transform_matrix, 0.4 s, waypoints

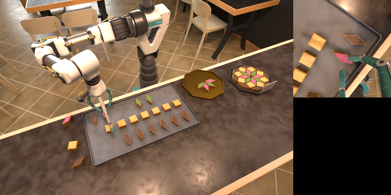R 415 -441 53, 0 1 -100, -100 2 0, 111, tips 0 -138 177, 21 12 200, -21 12 200. Base. Camera 950 -452 721, -59 26 -77, 44 90 -4
matrix: -0.019 -1.000 -0.004 0.415 -1.000 0.019 0.009 -0.441 -0.009 0.004 -1.000 0.053; gripper: 0.111; thumb: 0.000 -0.138 0.177; index: 0.021 0.012 0.200; middle: -0.021 0.012 0.200
base: 0.000 0.000 0.000

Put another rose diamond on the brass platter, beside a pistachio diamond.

matrix: -0.056 -0.998 0.002 0.415 -0.998 0.056 0.002 -0.446 -0.002 -0.002 -1.000 0.025; thumb: 0.000 -0.137 0.178; middle: -0.021 0.013 0.200
